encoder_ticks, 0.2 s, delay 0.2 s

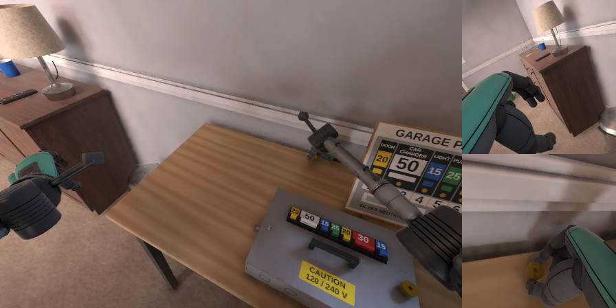R joints 50 29 -40 59 9 -67 94, 675 -362 31, 30 11 -95, 40 -92 2, 12, tips 14 27 124, 15 63 125, 7 44 65, -10 40 58, -21 40 53. L joints 3 71 -16 136 -3 -84 101, 468 359 196, 52 17 -84, -57 -66 -48, 48, tips 15 -15 124, 24 -78 125, 6 -78 125, -10 -40 66, -21 -39 60. Torso joints 286. Base. Camera 123 -5 553, 74 -5 -67, -6 -100 1
2621,2379,1593,2714,2145,1283,3119,12,14,27,124,15,63,125,7,44,65,-10,40,58,-21,40,53,2077,2861,1868,3599,2014,1089,3203,48,15,-15,124,24,-78,125,6,-78,125,-10,-40,66,-21,-39,60,286,0,0,2048

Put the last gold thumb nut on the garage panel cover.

2443,2594,1572,3112,2166,1393,3079,0,17,42,119,17,49,120,7,45,63,-10,41,57,-21,40,52,2076,2862,1869,3599,2015,1089,3203,48,15,-15,124,24,-77,125,6,-78,125,-10,-40,66,-21,-39,59,286,0,0,2048
